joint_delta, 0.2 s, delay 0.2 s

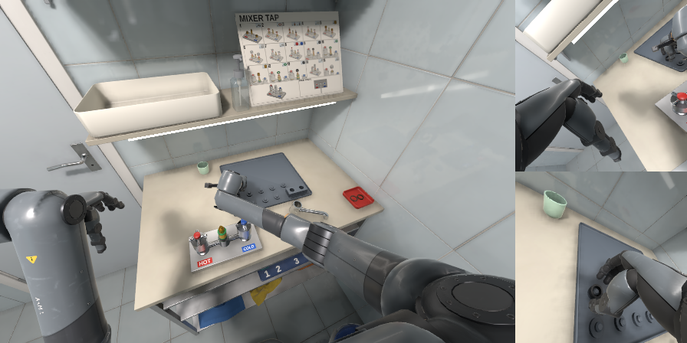R joints 41 11 -46 60 -1 -69 77, 689 -78 34, 3 0 -100, 91 -42 3, 42, tips 17 18 123, 26 76 125, 6 76 124, -13 40 66. L joints 11 8 2 138 7 -112 7, 468 267 272, 0 0 -100, -100 0 0, 96, tips 17 13 122, 29 -106 123, 6 -107 125, -18 -107 121. Torso joints 761. Base. Camera 130 -22 681, 71 -19 -68, -26 -96 0

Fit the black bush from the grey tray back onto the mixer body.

R500494495479495518508499t500500500i500499500r500500500 B500500500
